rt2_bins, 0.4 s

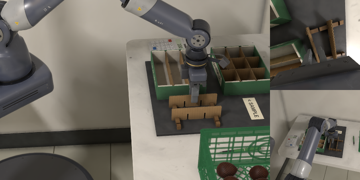R 438 -461 792, 0 1 -100, -63 -77 0, 24. Camera -468 -1176 1659, 54 59 -59, 72 -69 -2

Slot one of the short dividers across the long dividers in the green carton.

0 128 128 120 128 128 128 199
